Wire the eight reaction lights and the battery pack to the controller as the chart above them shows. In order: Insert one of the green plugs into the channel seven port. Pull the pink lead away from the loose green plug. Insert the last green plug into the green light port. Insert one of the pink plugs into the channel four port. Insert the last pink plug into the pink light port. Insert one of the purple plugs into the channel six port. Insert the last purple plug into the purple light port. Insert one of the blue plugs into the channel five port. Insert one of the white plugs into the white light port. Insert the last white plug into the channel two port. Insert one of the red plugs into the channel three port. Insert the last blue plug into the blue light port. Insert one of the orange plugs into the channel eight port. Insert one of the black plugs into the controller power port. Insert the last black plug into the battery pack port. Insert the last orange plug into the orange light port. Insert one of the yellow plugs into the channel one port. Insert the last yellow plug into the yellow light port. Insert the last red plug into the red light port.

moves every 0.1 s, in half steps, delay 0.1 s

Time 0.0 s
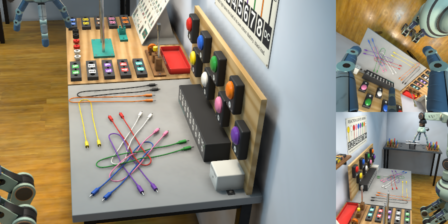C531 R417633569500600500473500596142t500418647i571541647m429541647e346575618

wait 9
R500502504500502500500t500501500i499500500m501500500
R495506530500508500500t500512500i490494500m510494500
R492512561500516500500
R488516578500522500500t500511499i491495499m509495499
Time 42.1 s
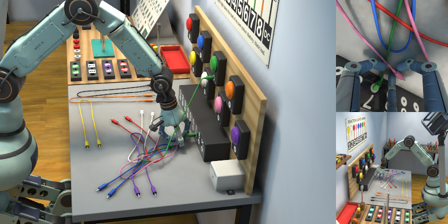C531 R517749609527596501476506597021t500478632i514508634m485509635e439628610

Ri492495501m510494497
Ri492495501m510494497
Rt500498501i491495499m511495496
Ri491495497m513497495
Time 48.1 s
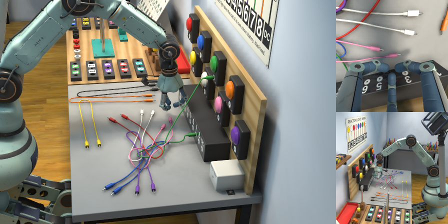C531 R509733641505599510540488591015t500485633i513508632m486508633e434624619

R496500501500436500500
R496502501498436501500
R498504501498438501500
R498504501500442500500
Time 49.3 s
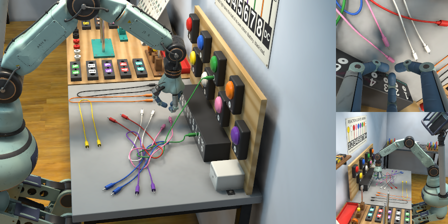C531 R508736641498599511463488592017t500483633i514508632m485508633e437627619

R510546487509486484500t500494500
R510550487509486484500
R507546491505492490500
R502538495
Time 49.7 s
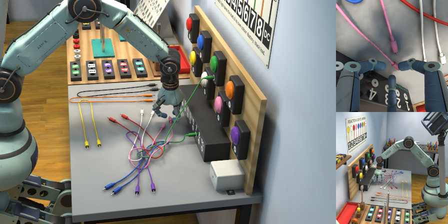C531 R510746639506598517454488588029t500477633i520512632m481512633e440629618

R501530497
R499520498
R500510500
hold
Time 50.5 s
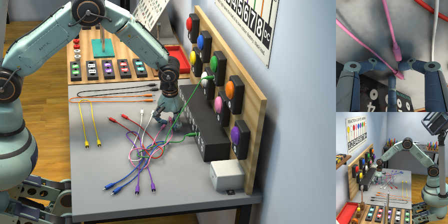C531 R510750638507598517454488588028t500478632i519511633m481511633e441632618

Ri492495502m508495502
Ri493495502m510495499
Ri493494501m510494497
Ri493494501m511494496
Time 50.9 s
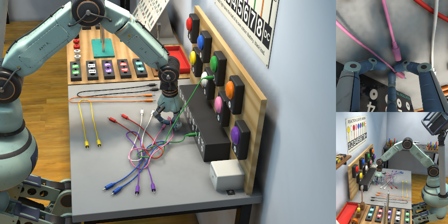C531 R510750638507598517454488588014t500477633i510505635m489505635e441631618

Ri492495501m512495495
Ri491495499m514498494
Ri491496498m515499492
hold
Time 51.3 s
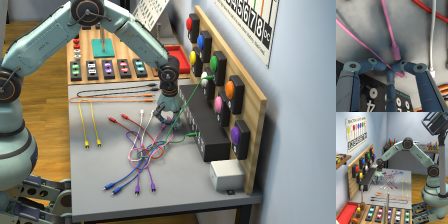C531 R510749638507598517454488588010t500477633i508503637m493501635e441631618

hold
R502502499
R500494500
R496486501500506500500
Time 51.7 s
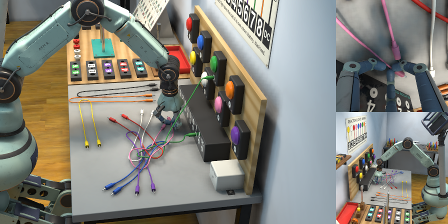C531 R510749638507598517455488588010t500477633i509503638m493500636e441631618

R491478506499514503500
R485472517497532508500
R482470531496548512500
R483470539498556516500
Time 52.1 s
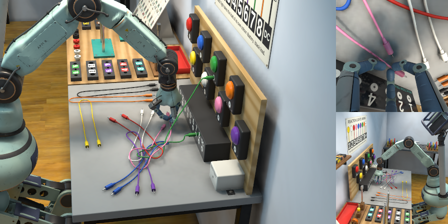C531 R507743642505599513475488596010t500477633i509502638m493500636e437627620

R486476540500554515500
R489482532500538511500
R491488525500522506500
R495492509501524502500
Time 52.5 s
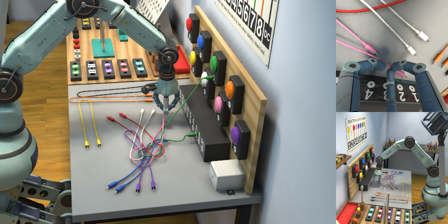C531 R504739649501599512506488599010t500477633i509502638m493500636e436627622

R500496496500534500500
R503498486500546500500
R504500483502558499500
R503500481502562499500
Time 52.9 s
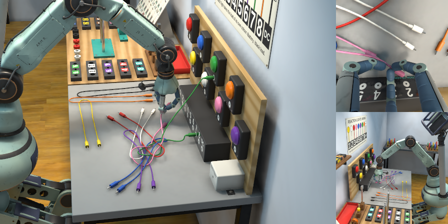C531 R505739647505599511538488592010t500477633i509502638m493500636e434625622

R505498481500562500500
R508500482500562500500
R509504484500564500500
R510508487500564500500
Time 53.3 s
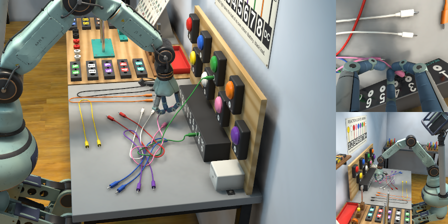C531 R507739643510599508576488564010t500477633i509502638m493500636e434624621

R513510490500562500500
R515510494500560500500
R514512497500554500500
R511512500500534500500
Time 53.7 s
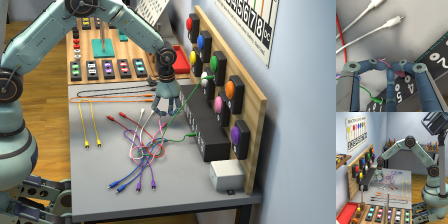C531 R510741641512599503596488525010t500477633i509502638m493500636e436626622

R509510501
R507506502
R504504500
R503502501
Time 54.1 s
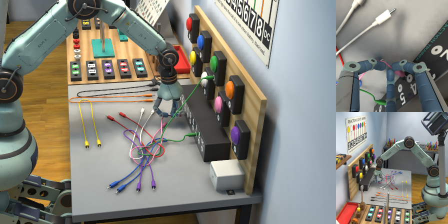C531 R511743641512599502597488520010t500477633i509502638m493500636e437628622

hold
hold
R501496504
R504492505
R509498501
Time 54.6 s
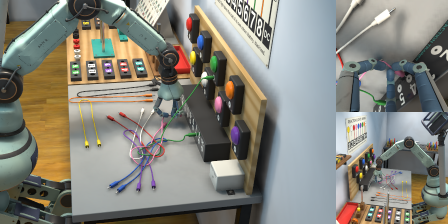C531 R512742642512599502597488520010t500477633i509502638m493500636e437628622

R512506497
R513512495
R512510493
R510502494
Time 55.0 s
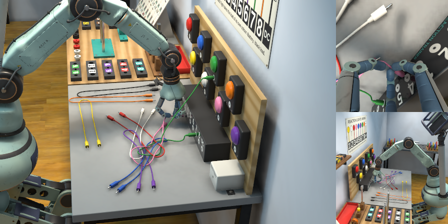C531 R514744641512599502597488520010t500477633i509502638m493500636e439630622

R507496497501500497500
R507492497503500490500
R507490497504500483500
R513490499505500474500
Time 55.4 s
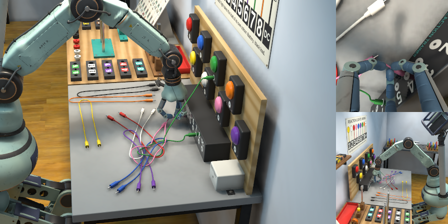C531 R515743640516599504597484519010t500477633i510500638m493499636e437628621

R519494503506500466500
R521498505506500461500
R524496506508500460500
R529494508507500474500
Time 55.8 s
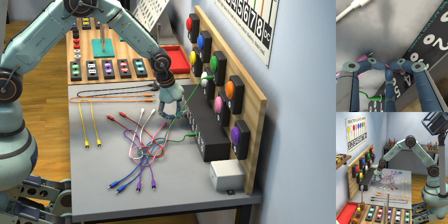C531 R518742640539592508590460518013t500475633i510496637m493495635e433624621

R526496507
R526494505
R522496506500500496500
R521496505
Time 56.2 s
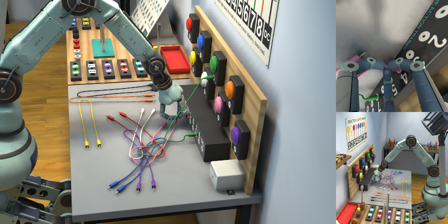C531 R520742641545589509587454518017t500474634i510492635m493491633e434624621

hold
hold
R519496505
hold
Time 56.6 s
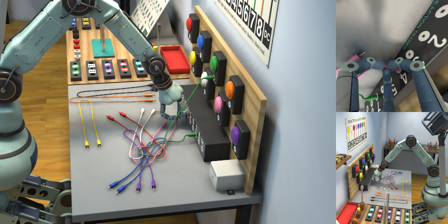C531 R520742641545589509587454518018t500474634i510491635m493491633e434624621

hold
hold
R505498502
R491498499
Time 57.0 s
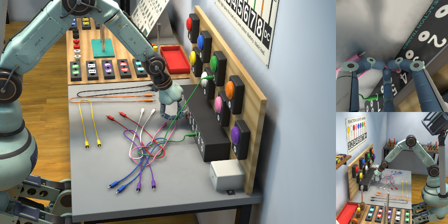C531 R520742641545589509587454518017t500474633i510492635m493491633e433624620

R486500497
R486500497
R491498499i490501496m515502490
R494498500i489497495m515499489
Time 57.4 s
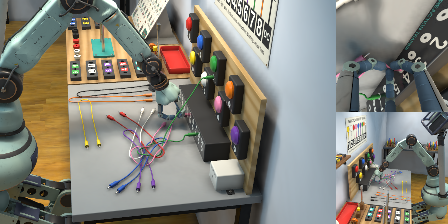C531 R517742640546588510586453518010t500477632i510500638m493500636e432622620

Ri490495495
Ri490494496
hold
Ri489494496
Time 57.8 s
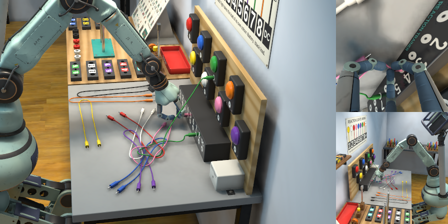C531 R517742640547588510586453517010t500477633i510500639m493500637e431622620

hold
hold
hold
hold
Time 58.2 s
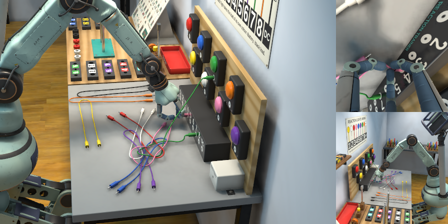C531 R517742640547588510586453517010t500477633i510498641m493500636e431622620

Rt500507500i498505492m501505494
Ri507513492m492509495
Rt500506500i507513489m491510494
Rt500504499i506510490m492509496
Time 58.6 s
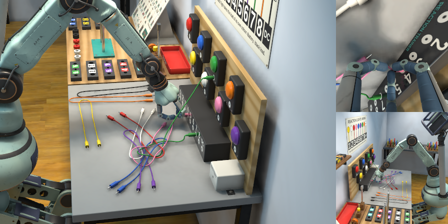C531 R517742640546588510586453517015t500482633i513508633m488507631e431622620

Rt500504499i501502499m498502501
R502496499i499498503
R500492500t500503499m502497503
R496482500t500503498i498497502m502498501
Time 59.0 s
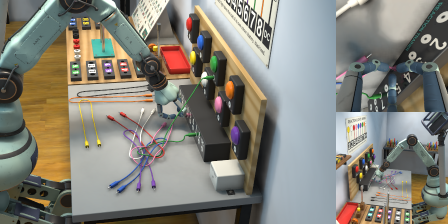C531 R517741640547588510586452518017t500485633i515509632m485509632e431622620

R487470499
R472452494t500499500
R460444490499498503500
R468464485498486507500t500498501
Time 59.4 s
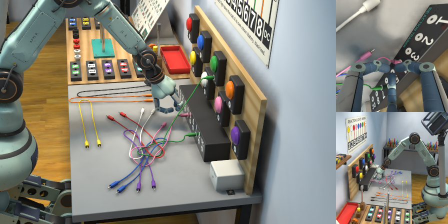C531 R511732639546588510586453518014t500486632i513508633m487508633e423615618

R484490481496472512500
R494502479493456516500
R493504477492444518500
R491504478490440519500
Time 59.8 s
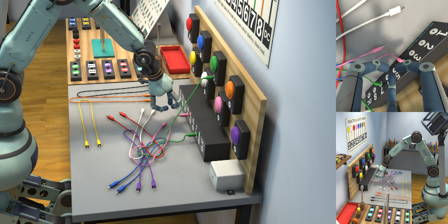C531 R508731635532593518581463545014t500485633i513507633m487508633e423615615

R493506477488440518500
R493506477485440517500
R493506477482440515500
R492508480481446512500
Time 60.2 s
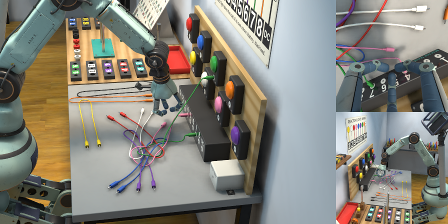C531 R506732630512598518556478580014t500485633i513507633m487508633e429619613

R493510483484454508500
R496508491490472506500
R499506496494488502500
R499504498498496501500
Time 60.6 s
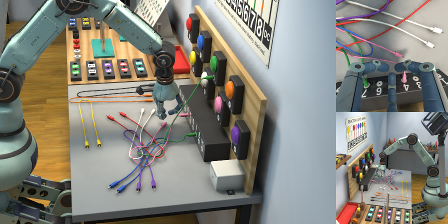C531 R505734627505599511537488592014t500485633i513507633m487508633e431621614

hold
R500500500500500500500
hold
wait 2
R500510500t500505500i496498500m504497500
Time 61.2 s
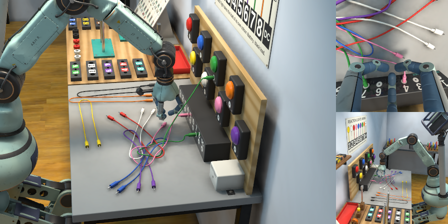C531 R504734627504599511536488592014t500485633i513507633m487508633e431621614

R500522500
R501536502t500505500i495498500m504497500
R501546502t500505500i495497500m505498500
R497548503t500505500i495497500m505498500
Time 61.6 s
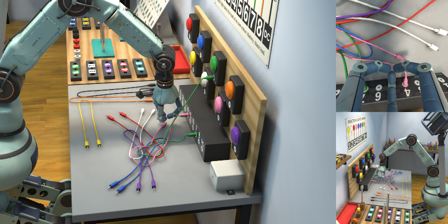C531 R505740627504599511536488592005t500490633i509505633m491505633e435624614

R489540504t500505500i495497500m505498500
R483522507t500503498i496498497m503498497
R481508507t500503498i496497497m504497497
R487502505t500504497i495497496m505497496
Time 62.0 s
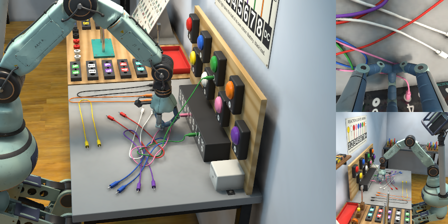C531 R502747629504599511536488592000t500493634i507504634m493504633e436625615

Rm505497497
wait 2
Rt500502498i497498497m503498497
Rt500495499i503502498m497502498
Rt500487499i510506499m490506499
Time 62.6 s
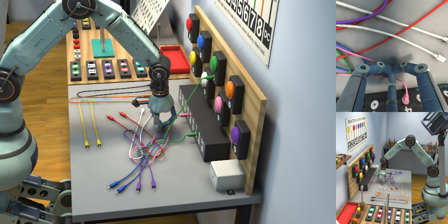C531 R501747629504599511536488592000t500493633i507504634m493504633e435625615

Rt500485501i513507500m487507500
Rt500489500
hold
Rm498501500
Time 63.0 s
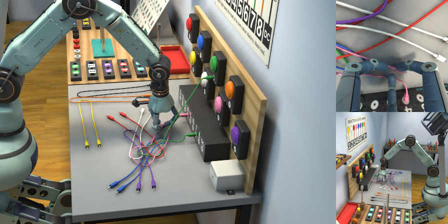C531 R501747629504599511536488592027t500478633i519511633m481511632e435625615

hold
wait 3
R500502500
R500508500
R500514500
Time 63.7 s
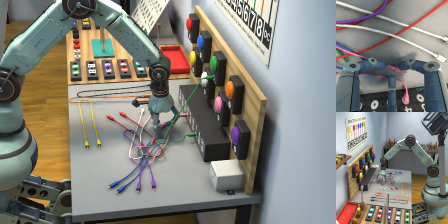C531 R501747629504599511536488592030t500477632i520511633m480511632e436625615

R500516500
R500514500
R500510500
Rt500500501
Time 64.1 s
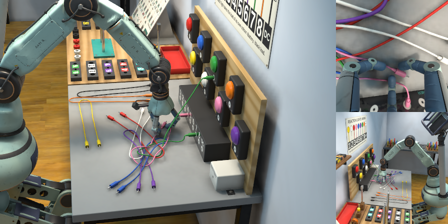C531 R501750629504599511536488592029t500477631i520511633m480511632e437626615

hold
Rt500500502
hold
Ri492496502m508496502
Rt500499502
Ri492496502m508496502
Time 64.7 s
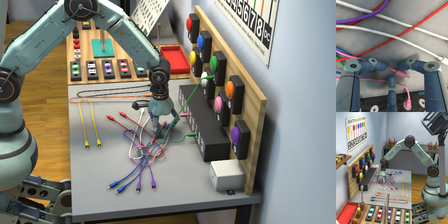C531 R501750629504599511536488593025t500478631i517510634m483510634e437626615

Ri490494498m509494499
Ri490494497m510494497
Ri489494496m510494496
Ri489494495m511495495
